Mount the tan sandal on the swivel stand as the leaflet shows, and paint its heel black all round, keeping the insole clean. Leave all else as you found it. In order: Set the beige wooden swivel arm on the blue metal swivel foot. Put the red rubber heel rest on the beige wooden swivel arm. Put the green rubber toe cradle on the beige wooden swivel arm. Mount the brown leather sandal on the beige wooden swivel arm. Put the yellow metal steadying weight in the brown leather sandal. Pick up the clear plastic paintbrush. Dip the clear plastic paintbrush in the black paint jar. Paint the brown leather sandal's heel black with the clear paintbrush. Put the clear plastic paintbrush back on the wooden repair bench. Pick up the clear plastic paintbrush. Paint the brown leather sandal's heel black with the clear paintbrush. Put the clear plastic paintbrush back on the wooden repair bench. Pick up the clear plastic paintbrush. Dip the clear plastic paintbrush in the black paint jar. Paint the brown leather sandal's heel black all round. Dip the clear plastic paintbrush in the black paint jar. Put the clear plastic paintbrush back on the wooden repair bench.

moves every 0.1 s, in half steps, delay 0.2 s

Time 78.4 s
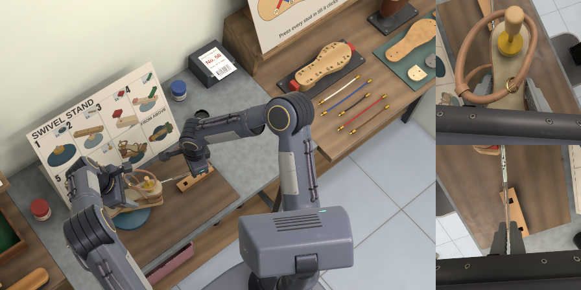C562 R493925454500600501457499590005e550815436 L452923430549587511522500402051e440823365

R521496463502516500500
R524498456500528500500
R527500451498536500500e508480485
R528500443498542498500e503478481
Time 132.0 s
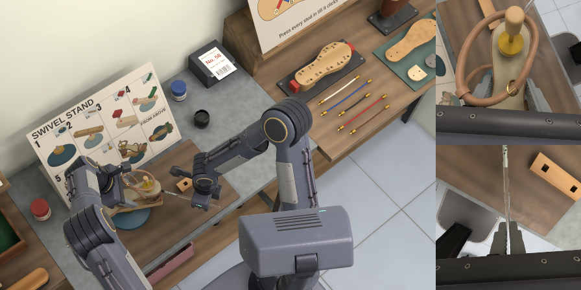C562 R502927425501600501532499595005e545803422 L451923430549587510521500402051e440823365

R439500418500568502500
R465500439500548500500
R511500468498512502500
R529500492499476504500
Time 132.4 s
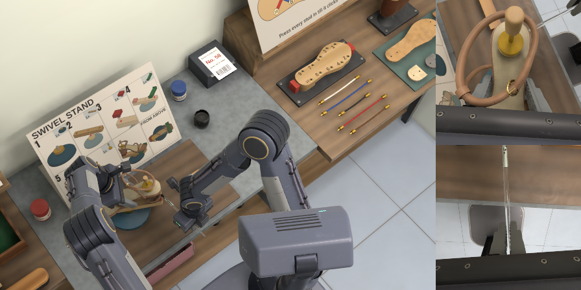C562 R493927408501600500573499568005e531800411 L451923430549587511521500402051e440823365

R514498498500450502500
R493496519500434500500
R482494553500430500500
R490494570500448500500
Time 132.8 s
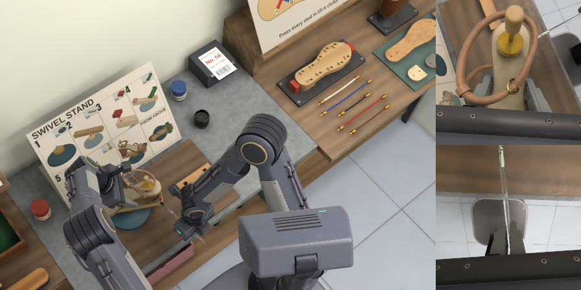C562 R495927404500600500566500576004e531799410 L451923431549587511522500402051e440823365

R509498561
R516498540 L502500498
R513498520502502500500
R511500506
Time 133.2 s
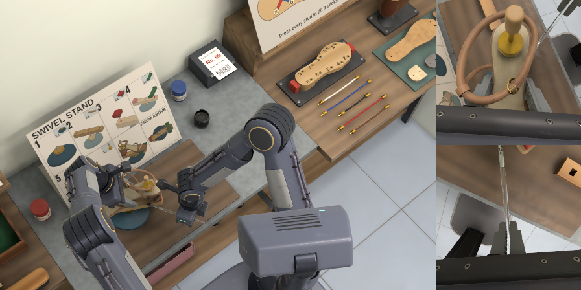C562 R493926416500600499534501594004e537803420 L451923431549586511522500402051e440823365

R514500502
R515500504
R515500504
R517500504
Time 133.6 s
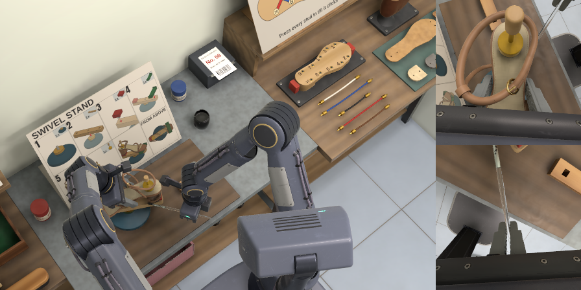C562 R496927418500600499532500595005e539803421 L451923431549586512522500403051e440823365

R517500506
R519500519502496500500
R522500539502478500500
R522500563502458500500
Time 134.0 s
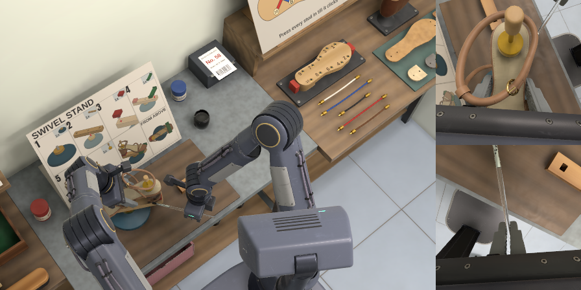C562 R499927419501600499532500595005e541802421 L451923431549586512522501403051e440823365

R518502582502444500500
R510498537500468502500e526514524
R501494453502516502500e491488483
R496490436504534499500e477480469
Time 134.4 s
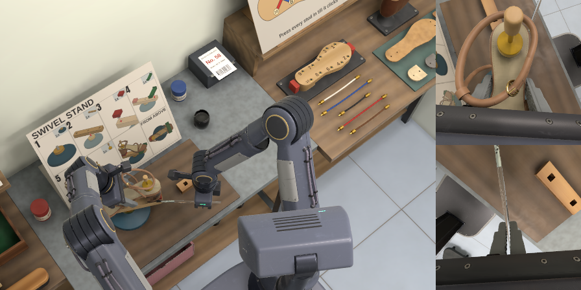C562 R503927431501600500501500600005e548805427 L451923431549587512523501403051e440823365

R498494488502520500500e493496493
R501498536498498500500e513510518
R505502550498480500500
R504500554500468500500
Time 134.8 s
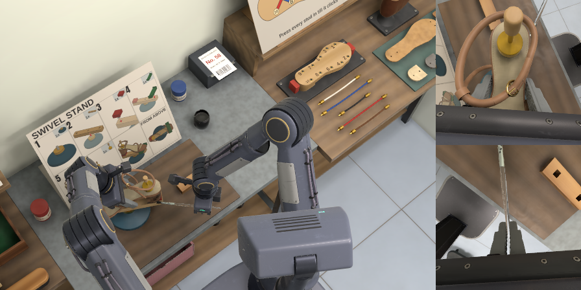C562 R502926425501600501512499599004e547803424 L451923430549586511522501402051e440823365

R503500560502460500500
R496500567502456502500
R489500572502454502500
R481500576502450502500
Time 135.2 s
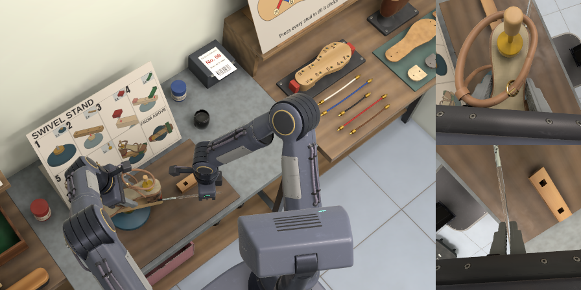C562 R503927436501600499488501599005e552807430 L451923431549587512523500403051e440823365

R473500577502446502500
R463500576502444502500
R453500576502442502500
R440500570500440502500
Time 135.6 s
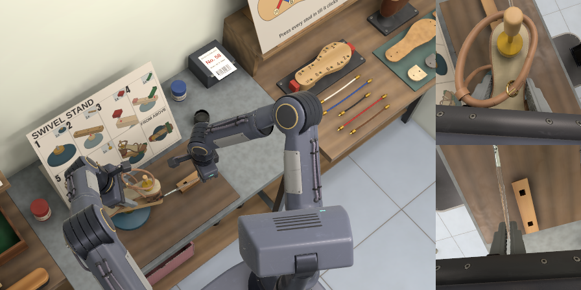C562 R500927450501600500451501587005e555814437 L451923431549587512523500403051e440823365

R433500563500438502500
R419500553502434502500
R408500544501432504500
R441500535501454504500
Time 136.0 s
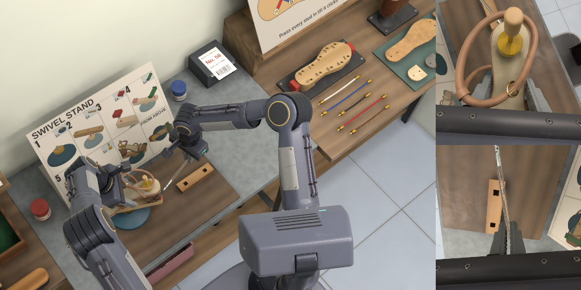C562 R489927465501600500417501556005e550825444 L451923431548587511522500402051e440823365

R500500528500490502500
R542492524496530488500
R558480526485564468500
R533476517480568461500
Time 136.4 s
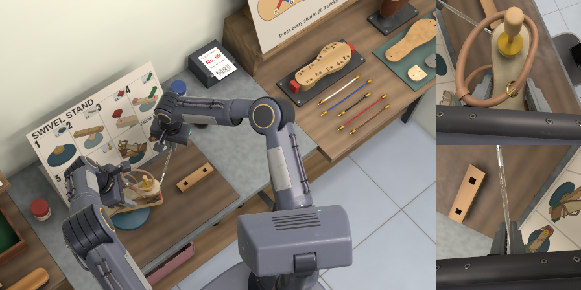C562 R478928474500600500404500527004e544834446 L451923431549587511522500402050e440823365

R493480505481548468500
R469484495482530476500
R463486493483524480500
R469488493485520484500
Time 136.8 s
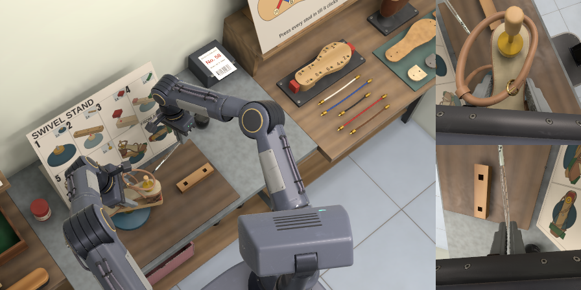C562 R484924478519597484425525561004e535840446 L451923431549587511521500402050e440823365

R483494492492512489500
R493496495497506494500
hold
hold
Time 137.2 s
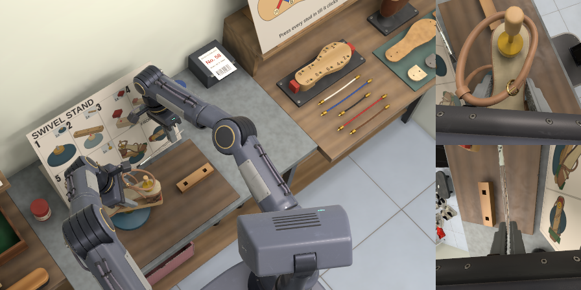C562 R478922477527592471438540568004e520854442 L451923431549586511521500402050e440823365

hold
R505502491507498507500
R509504478514498514500
R512502472517500516500
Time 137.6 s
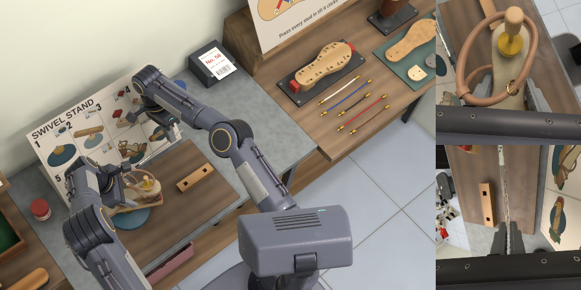C562 R478922477528591470439541568004e519855442 L451923431549586511521500402050e440823365

R510502472517500516500e560442509
R510504472517498516500
R510504472517498518500
R510502470517498520500
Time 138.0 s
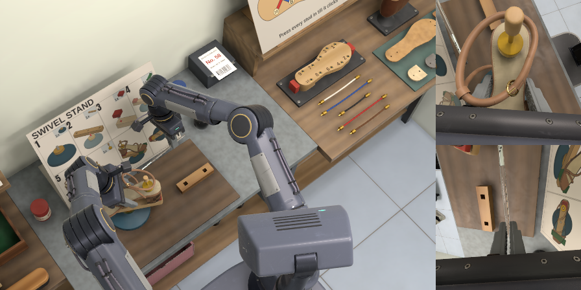C562 R479923472519596481435526572004e532840444 L451923431549587511521500402050e440823365

R510500470521498521500
R515498467521498519500
R527498464
R530498469503500504500
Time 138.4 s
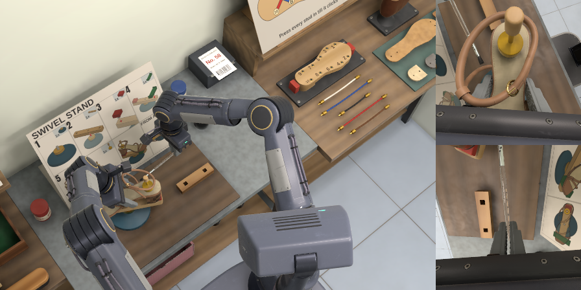C562 R481924467505600495432507573004e542828443 L451923431549587511521500402050e440823365

R524500482
R517500493
R518500501
R520500501
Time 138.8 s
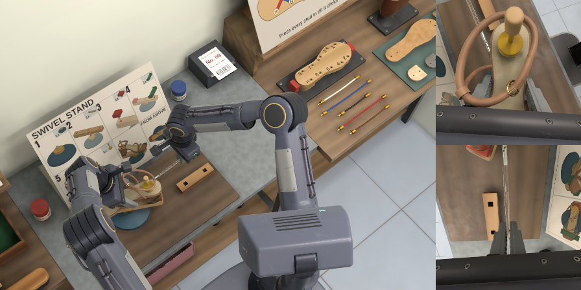C562 R486924461499600501433498574005e548821441 L452923430549586510521500402050e440823365

R518502499
R523502492498502498500
R533502479498514498500
R546500457498534498500
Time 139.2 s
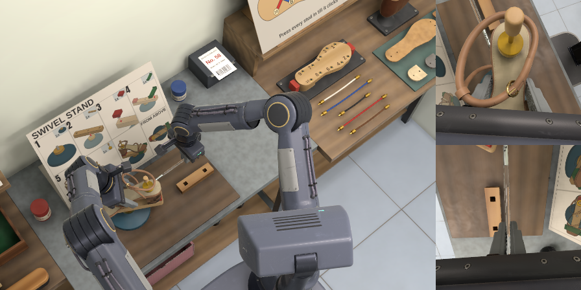C562 R489924462500600501433499574005e551821441 L452923430549586510521500402050e440823365

R554500427498556498500
R538498444500546498500
R493494519498496498500
R470492557498466498500
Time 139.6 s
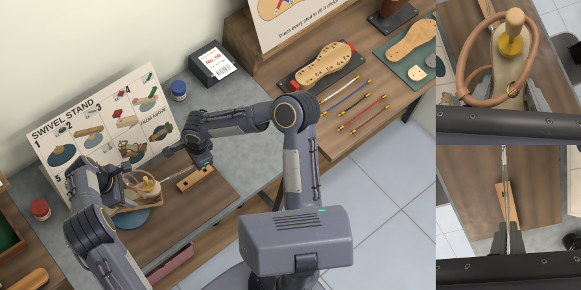C562 R498924454500600501456499590005e554814436 L452923430549587510520500402050e440823365

R489496520
R512498472500500500500
R525498454500518500500
R527498447500528500500
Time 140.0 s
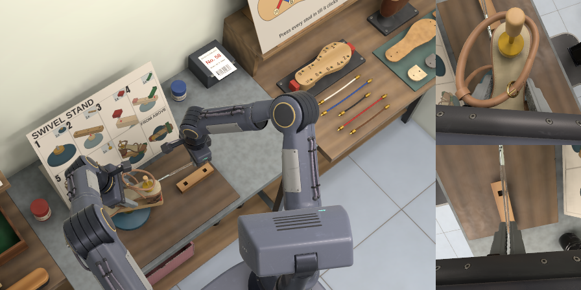C562 R495924459501600500450500586004e554816438 L452923430549586510522499402050e440823365

R528500441500538500500
R526500433498544498500e503476477
R521500426498548498500e496476476
R514500421498548500500
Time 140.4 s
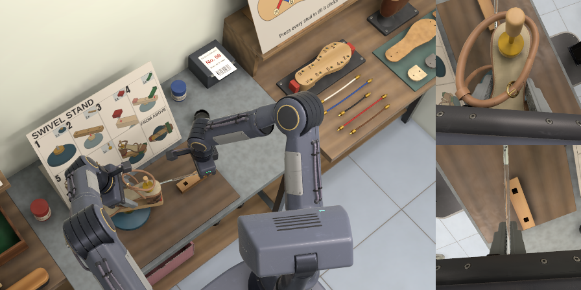C562 R501924449500600501470499595005e555810433 L451923430549587510520500402050e440823365

R508500416498552500500
R499500411498556500500
R488500409498558498500
R478502408498560500500
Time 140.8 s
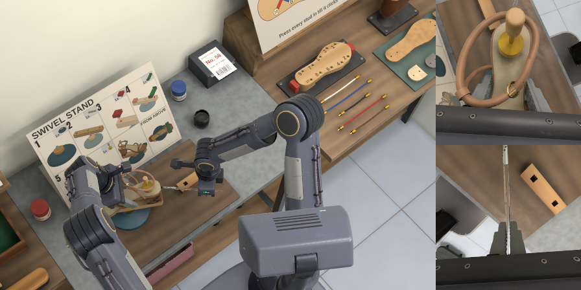C562 R504924434500600501509499600005e553804427 L451923430549587510520500402050e440823365

R466502408500560502500
R454500412500562502500
R439500416498566500500
R453500430498554500500
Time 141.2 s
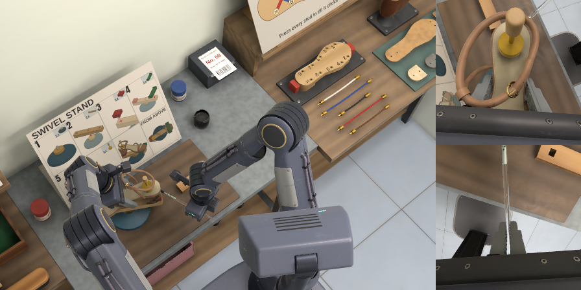C562 R500924416501600500552499585005e542800418 L451923431549587510521500402050e440823365

R503500463500520502500
R530498487501484504500
R522498499498454502500
R498496514498436500500
